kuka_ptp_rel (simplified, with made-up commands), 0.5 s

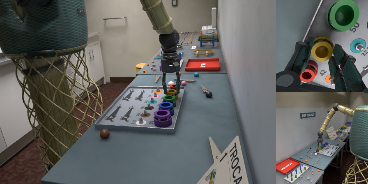R joints 111 17 25 101 -70 -31 136, 708 -153 60, 0 0 -100, -97 -26 0, 43. Torso joints 820. Base. Camera 919 -1125 431, -34 87 -35, 94 33 -9

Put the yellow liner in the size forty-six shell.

PTP_REL {A1 0.04, A2 0.04, A3 0.00, A4 0.02, A5 0.09, A6 -0.04, A7 -0.14}
GRIP(62.3)
